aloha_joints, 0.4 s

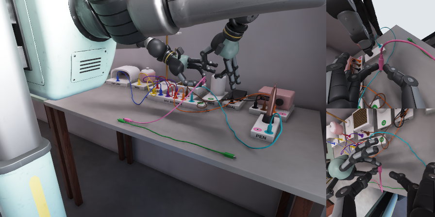R joints 126 80 -116 126 -62 17 -124, 473 -266 1013, 27 47 -84, 1 -88 -48, 40, tips 0 -30 145, 23 101 130, 0 28 146, -23 102 129. L joints 69 19 -78 98 -37 0 118, 488 -222 963, 1 -88 -47, -77 30 -56, 7, tips 0 14 144, 23 -78 145, 0 -11 146, -23 -78 145. Torso joints 690. Base. Camera -255 -529 1180, 77 50 -39, 54 -84 -1
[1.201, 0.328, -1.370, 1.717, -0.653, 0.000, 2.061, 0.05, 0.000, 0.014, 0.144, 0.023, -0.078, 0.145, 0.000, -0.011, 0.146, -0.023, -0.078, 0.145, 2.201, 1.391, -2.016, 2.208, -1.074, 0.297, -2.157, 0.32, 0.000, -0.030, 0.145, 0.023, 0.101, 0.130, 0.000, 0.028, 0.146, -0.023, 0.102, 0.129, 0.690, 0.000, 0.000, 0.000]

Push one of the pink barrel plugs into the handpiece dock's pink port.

[1.197, 0.323, -1.368, 1.713, -0.648, -0.004, 2.060, 0.00, 0.000, 0.007, 0.142, 0.023, -0.078, 0.145, 0.000, 0.000, 0.141, -0.023, -0.078, 0.145, 2.201, 1.390, -2.016, 2.207, -1.074, 0.298, -2.155, 0.32, 0.000, -0.030, 0.145, 0.023, 0.104, 0.128, 0.000, 0.028, 0.146, -0.023, 0.102, 0.129, 0.690, 0.000, 0.000, 0.000]
